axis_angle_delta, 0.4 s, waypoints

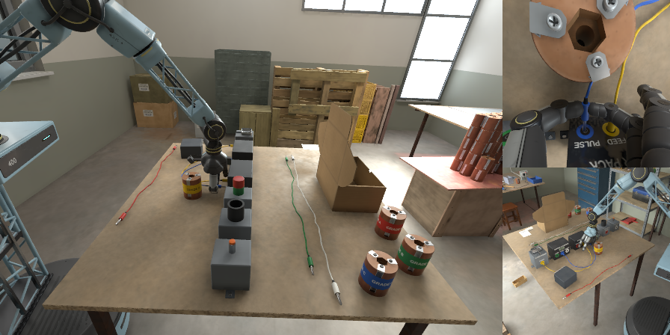R 778 22 816, 4 14 -99, 24 96 14, 5, tips 0 -16 157, 30 97 176, 0 12 158, -30 96 176. Base. Camera 697 -836 1360, 23 86 -46, 97 -24 4

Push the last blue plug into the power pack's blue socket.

position: 2.2 -0.6 0.0; rotation: -0.13 -0.74 0.66 7.8; gripper: 0.0; thumb: 0.0 1.9 -1.1; index: 0.0 0.0 0.0; middle: 0.0 -2.9 -2.0; ring: 0.0 0.0 0.0
